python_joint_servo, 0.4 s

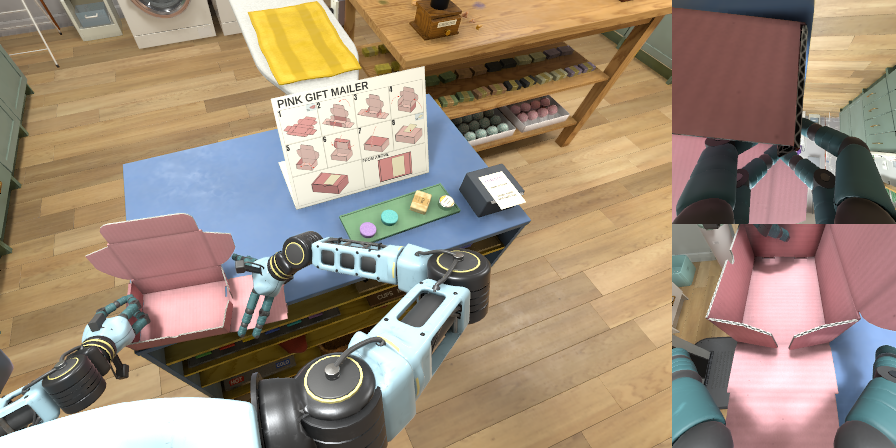R joints 56 62 -88 110 105 -38 29, 399 -108 836, 4 70 -72, 100 -6 0, 112, tips 18 -94 113, 19 92 115, -19 94 113, -19 -94 113. L joints 18 52 -68 132 -18 -70 -7, 425 132 861, 81 -9 -58, 4 99 -9, 11, tips 18 17 128, 19 -10 127, -19 -9 132, -19 1 130. Torso joints 710. Base. Camera 26 -212 1627, 53 -17 -83, -27 -96 2
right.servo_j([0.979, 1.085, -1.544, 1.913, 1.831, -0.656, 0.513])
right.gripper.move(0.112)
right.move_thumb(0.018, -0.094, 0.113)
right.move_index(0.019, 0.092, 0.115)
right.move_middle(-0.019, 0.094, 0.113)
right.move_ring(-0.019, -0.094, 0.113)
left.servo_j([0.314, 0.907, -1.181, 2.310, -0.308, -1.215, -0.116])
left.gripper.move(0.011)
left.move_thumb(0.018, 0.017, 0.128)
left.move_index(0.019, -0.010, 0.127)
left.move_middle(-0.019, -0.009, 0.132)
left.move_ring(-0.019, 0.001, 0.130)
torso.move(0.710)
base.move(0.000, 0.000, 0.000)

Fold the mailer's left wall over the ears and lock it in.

right.servo_j([0.990, 0.984, -1.572, 1.893, 1.718, -0.621, 0.648])
right.move_thumb(0.019, -0.094, 0.113)
right.move_index(0.019, 0.094, 0.113)
left.servo_j([0.319, 0.905, -1.181, 2.298, -0.283, -1.209, -0.125])
left.gripper.move(0.000)
left.move_index(0.019, -0.001, 0.122)
left.move_middle(-0.019, -0.003, 0.130)
left.move_ring(-0.019, -0.001, 0.130)
